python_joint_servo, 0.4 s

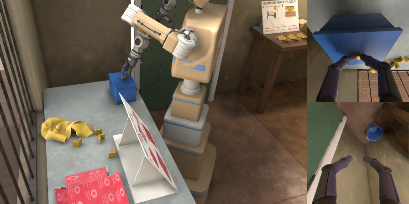R joints 120 73 -108 130 -76 -12 59, 397 -396 240, 48 0 -88, 4 100 2, 26, tips 0 -22 146, 0 21 147. L joints 111 -8 -126 109 -73 -6 154, 390 156 139, 36 29 -88, -66 75 -2, 9, tips 0 13 145, 0 -12 146. Torso joints 523. Base. Camera -209 1472 1018, 23 -77 -59, -95 -32 5
right.servo_j([2.087, 1.275, -1.883, 2.277, -1.331, -0.202, 1.022])
right.gripper.move(0.026)
right.move_thumb(0.000, -0.022, 0.146)
right.move_index(0.000, 0.021, 0.147)
left.servo_j([1.938, -0.132, -2.193, 1.905, -1.266, -0.106, 2.694])
left.gripper.move(0.009)
left.move_thumb(0.000, 0.013, 0.145)
left.move_index(0.000, -0.012, 0.146)
torso.move(0.523)
base.move(0.000, 0.000, 0.000)

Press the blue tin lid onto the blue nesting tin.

right.servo_j([2.089, 1.276, -1.882, 2.277, -1.333, -0.200, 1.022])
left.servo_j([1.927, -0.126, -2.208, 1.868, -1.241, -0.093, 2.650])
left.gripper.move(0.000)
left.move_thumb(0.000, -0.009, 0.133)
left.move_index(0.000, 0.020, 0.127)
